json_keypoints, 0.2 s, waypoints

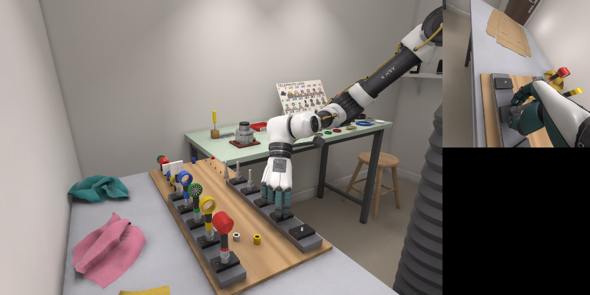R 440 -408 62, 0 -1 -100, 88 48 -1, 27, tips 15 26 124, 24 68 125, 6 68 125, -10 40 66, -21 39 60. Base. Camera 979 -102 459, -67 -66 -34, -69 72 -4
{"arm": {"points": [440.2, -407.2, 182.2, 419.3, -419.1, 62.3, 460.4, -396.8, 62.1], "thumb": [14.8, 26.0, 124.3], "index": [23.8, 67.6, 125.4], "middle": [6.0, 67.8, 125.0], "ring": [-10.0, 39.9, 66.0], "little": [-21.0, 39.0, 59.7]}, "base": [0.0, 0.0, 0.000]}

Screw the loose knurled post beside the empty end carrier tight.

{"arm": {"points": [440.2, -408.3, 183.6, 426.0, -427.5, 63.7, 454.3, -390.6, 63.5], "thumb": [15.1, 25.4, 124.2], "index": [23.9, 68.0, 125.4], "middle": [6.0, 68.0, 124.9], "ring": [-10.1, 40.3, 65.3], "little": [-20.6, 39.0, 59.9]}}
